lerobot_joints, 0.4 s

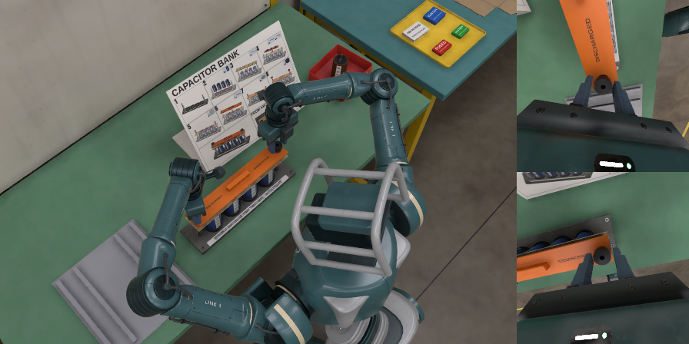R joints 115 39 -86 104 -66 104 -110, 401 -144 145, 0 0 -100, -2 -100 0, 37. L joints 144 36 -124 106 -50 84 119, 398 167 142, 0 2 -100, -90 43 1, 36. Torso joints 243. Base. Camera -193 475 1394, 39 -35 -85, -69 -72 -1
{"right_j1.pos": 114.6, "right_j2.pos": 38.7, "right_j3.pos": -86.2, "right_j4.pos": 104.2, "right_j5.pos": -66.0, "right_j6.pos": 103.6, "right_j7.pos": -110.0, "right_grip.pos": 33, "left_j1.pos": 144.3, "left_j2.pos": 35.8, "left_j3.pos": -124.4, "left_j4.pos": 106.0, "left_j5.pos": -49.6, "left_j6.pos": 83.9, "left_j7.pos": 119.0, "left_grip.pos": 33, "t1.pos": 243.5, "forward.pos": 0.0, "left.pos": 0.0, "turn_left.pos": 0.0}

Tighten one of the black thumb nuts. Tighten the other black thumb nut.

{"right_j1.pos": 112.5, "right_j2.pos": 38.4, "right_j3.pos": -83.7, "right_j4.pos": 104.0, "right_j5.pos": -66.9, "right_j6.pos": 105.2, "right_j7.pos": -154.4, "right_grip.pos": 0, "left_j1.pos": 149.8, "left_j2.pos": 32.2, "left_j3.pos": -132.0, "left_j4.pos": 106.0, "left_j5.pos": -44.7, "left_j6.pos": 79.5, "left_j7.pos": 159.8, "left_grip.pos": 0, "t1.pos": 243.6, "forward.pos": 0.1, "left.pos": -0.1, "turn_left.pos": 0.0}
